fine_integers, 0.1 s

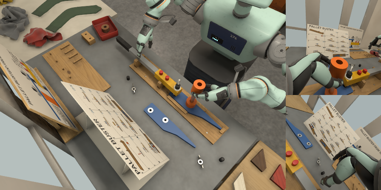R 486 -200 1044, 1 1 -100, 100 7 1, 40, tips 13 3 105, 12 75 105, 6 37 62. L 462 73 1002, -7 -82 -57, -100 9 0, 26, tips 12 -13 104, 12 -65 105, 5 -38 53. Base. Camera 898 191 1669, -35 -35 -87, -69 73 -1
48645,-20015,104409,-21400,-22942,-209,4024,1260,324,10477,1232,7529,10549,558,3686,6181,46243,7277,100233,15521,-17092,8129,2605,1205,-1288,10446,1239,-6528,10533,508,-3776,5315,0,0,0

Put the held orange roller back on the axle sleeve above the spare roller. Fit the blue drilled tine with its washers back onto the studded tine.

48691,-20446,104456,-21340,-23079,-35,4025,1262,282,10474,1235,7548,10548,559,3687,6193,46308,7366,98782,15523,-17083,8126,1099,1334,-2689,10241,1373,-5241,10350,509,-3732,5340,7,-5,-4
